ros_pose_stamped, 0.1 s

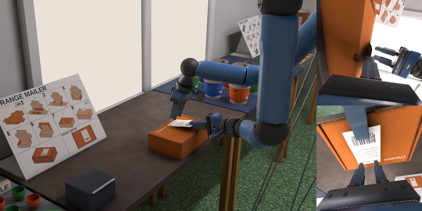R 545 136 879, 25 6 -97, -24 97 0, 30. L 462 116 859, 96 23 -17, 17 4 98, 0. Base. Camera -490 1192 1513, 68 -63 -37, -68 -74 1
right_pose: {position: {x: 0.5454, y: 0.1358, z: 0.8791}, orientation: {x: -0.117, y: 0.985, z: 0.015, w: 0.129}}
right_gripper: {position: 0.0298}
left_pose: {position: {x: 0.4622, y: 0.1163, z: 0.8592}, orientation: {x: 0.475, y: 0.601, z: 0.504, w: 0.399}}
left_gripper: {position: 0.0003}
base: {forward: 0.0000, left: 0.0000, turn_left: 0.000}

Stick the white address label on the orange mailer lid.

right_pose: {position: {x: 0.5454, y: 0.1374, z: 0.8683}, orientation: {x: -0.118, y: 0.985, z: 0.015, w: 0.129}}
left_pose: {position: {x: 0.4618, y: 0.1176, z: 0.8570}, orientation: {x: 0.474, y: 0.601, z: 0.504, w: 0.399}}
left_gripper: {position: 0.0004}
base: {forward: 0.0001, left: -0.0001, turn_left: 0.000}
